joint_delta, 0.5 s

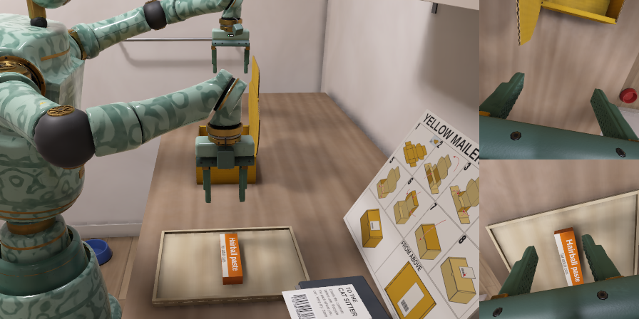R joints 100 60 -83 96 127 -117 -13, 527 -354 109, 0 -2 -100, 100 -2 0, 57. L joints 120 36 -93 75 147 -127 -8, 585 243 235, -1 1 -100, -100 6 1, 85. Torso joints 242. Base. Camera 473 -1164 542, 9 91 -40, 100 -10 1

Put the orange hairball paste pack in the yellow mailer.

R458559537394470509325492 L500500500500500500500500 B500500500
